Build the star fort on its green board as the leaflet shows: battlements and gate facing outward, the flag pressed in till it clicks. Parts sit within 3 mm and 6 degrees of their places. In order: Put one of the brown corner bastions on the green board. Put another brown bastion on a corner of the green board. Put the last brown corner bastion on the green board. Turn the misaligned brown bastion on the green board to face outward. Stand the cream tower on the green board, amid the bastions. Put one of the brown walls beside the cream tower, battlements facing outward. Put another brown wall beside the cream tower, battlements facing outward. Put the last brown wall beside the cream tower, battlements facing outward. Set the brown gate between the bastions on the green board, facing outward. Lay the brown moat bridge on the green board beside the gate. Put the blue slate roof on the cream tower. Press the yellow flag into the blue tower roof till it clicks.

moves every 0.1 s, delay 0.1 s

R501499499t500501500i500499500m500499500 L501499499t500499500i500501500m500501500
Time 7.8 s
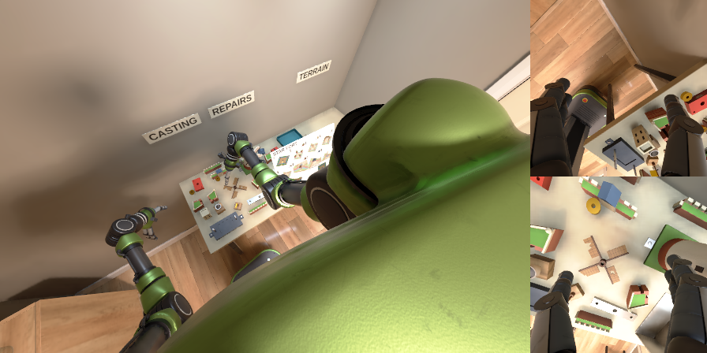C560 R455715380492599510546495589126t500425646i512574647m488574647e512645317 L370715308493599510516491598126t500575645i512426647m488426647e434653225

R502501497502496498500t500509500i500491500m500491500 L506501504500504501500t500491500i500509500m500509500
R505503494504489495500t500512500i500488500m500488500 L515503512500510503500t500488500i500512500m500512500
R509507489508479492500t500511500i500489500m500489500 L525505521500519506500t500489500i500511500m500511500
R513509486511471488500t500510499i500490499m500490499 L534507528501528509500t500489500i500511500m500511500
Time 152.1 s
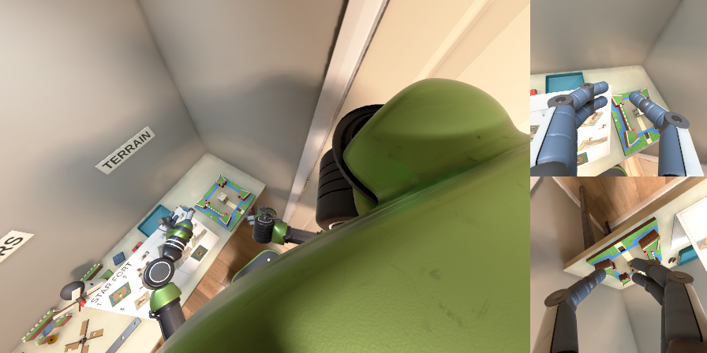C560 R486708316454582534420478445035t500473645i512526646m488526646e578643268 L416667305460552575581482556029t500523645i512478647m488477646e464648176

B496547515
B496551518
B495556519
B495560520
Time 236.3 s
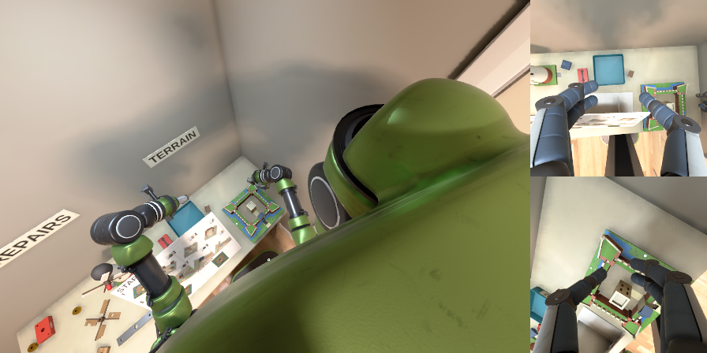C561 R489712358484597519597519484032t500475645i512524646m488524646e538654262 L416651305474591533579501561057t500538646i512464647m488463646e444656215

hold
hold
hold
hold
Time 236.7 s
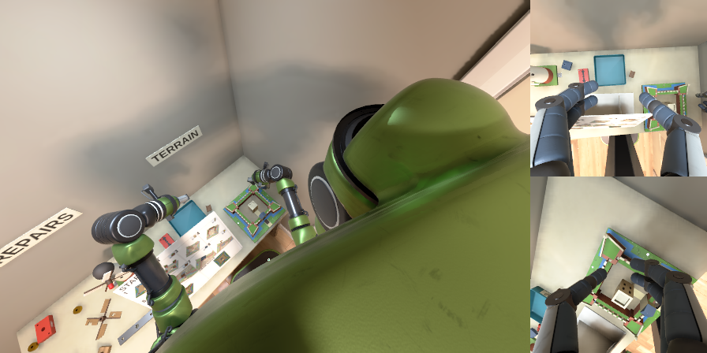C560 R491711359485597519597518484032t500475645i512524646m488524646e541654263 L417652306474591533579500561057t500538646i512464647m488463646e447656216

hold
hold
hold
R486503495499497499500
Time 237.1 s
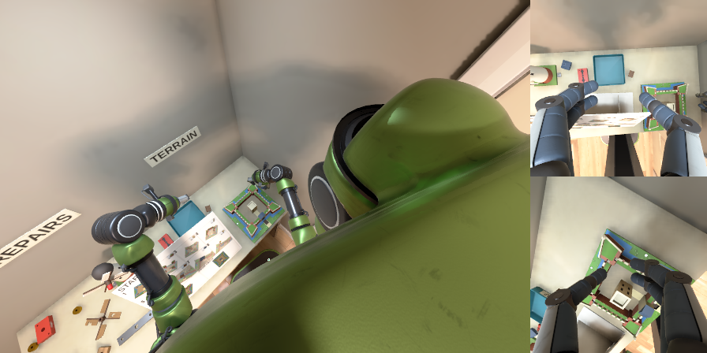C560 R490712359484597519597519484032t500475645i512524646m488524646e539654263 L417652305474591533579500561057t500538646i512464647m488463646e446656216

R472507491497493498500
R453512486495487497500
R439516483493482495500
R429517481491477493500
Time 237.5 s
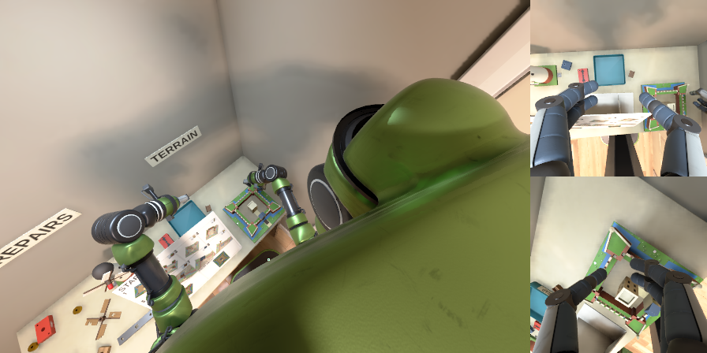C560 R483714357485598515598516489032t500475645i512524646m488524646e540655267 L417652306474591533579500561057t500538646i512464647m488463646e446656216

R424516479491474492500
R423514478491473491500
R423513478491474491500
R423514478493477491500
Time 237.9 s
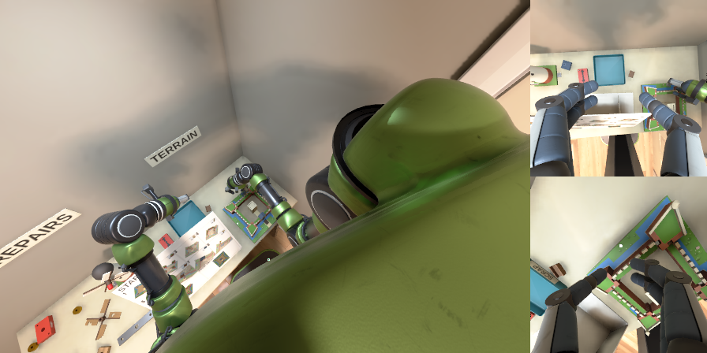C560 R456720349494600501598506519032t500475645i512524646m488524646e528655287 L417652305474591533579500561057t500538646i512464647m488463646e446656215

R424517478494480492500
R427522478496487495500
R432525479498493498500
R445524483
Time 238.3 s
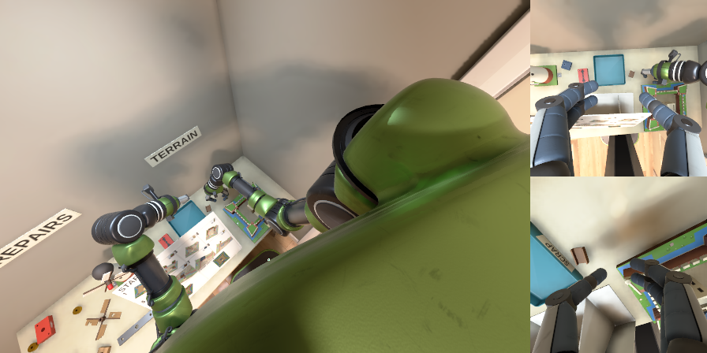C560 R431727342503600494592499539032t500475645i512524646m488524646e509649300 L417652305474591533579500561057t500538646i512464647m488463646e447656215

R460521487
R477517492
R489514496
R497509498
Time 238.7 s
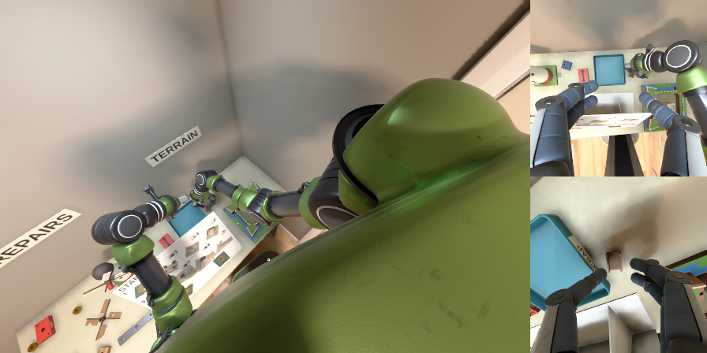C560 R418734338504600494592499540032t500475645i512524646m488524646e498644304 L417652305474591533579500561057t500538646i512464647m488463646e447656215

R499505499
hold
R501501500
hold
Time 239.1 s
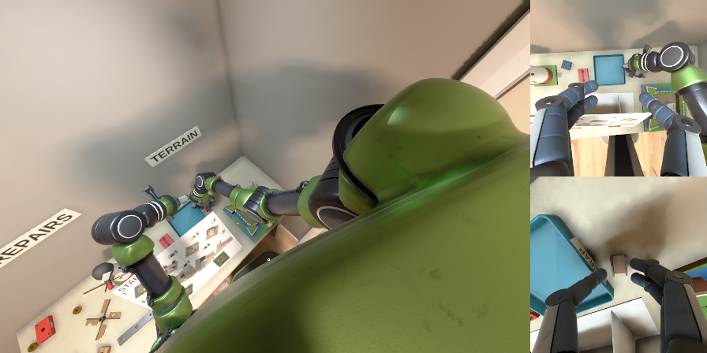C560 R417736338503600494592500540032t500475645i512524646m488524646e497644305 L417652305474591533579500561057t500538646i512464647m488463646e447656215

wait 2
R501499499
hold
R502499499
hold
